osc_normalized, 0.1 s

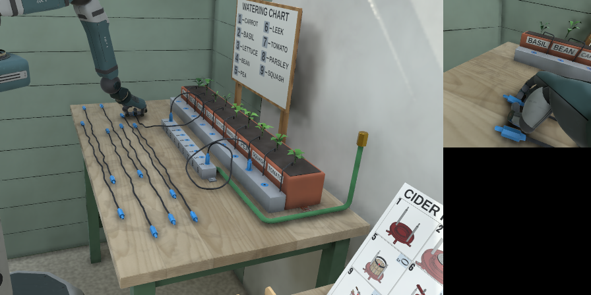R 670 -22 816, 29 39 -87, 78 -63 -3, 1, tips 18 35 105, 19 58 106, 7 44 67. Base. Camera -662 -1162 1427, 81 43 -39, 49 -87 6

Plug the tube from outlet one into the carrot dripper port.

[-0.003, -0.007, 0.042, 0.000, 0.000, 0.000, 1.00, 0.000, 0.006, -0.005, 0.000, 0.000, 0.000, 0.000, 0.000, -0.011, 0.000, 0.000, 0.000]
